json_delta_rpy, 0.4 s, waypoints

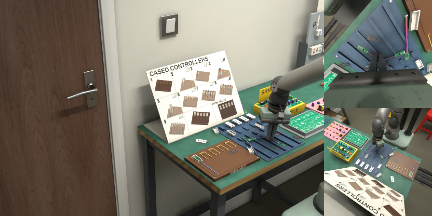R 362 9 24, 8 3 -100, 57 82 7, 4. Camera -548 1130 857, 74 -50 -45, -56 -83 -2

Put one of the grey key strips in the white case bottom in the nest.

{"arm": {"position": {"x": -0.1, "y": 0.0, "z": 9.3}, "rotation": {"roll": -0.2, "pitch": 0.0, "yaw": -0.1}, "grip": 0.00}}
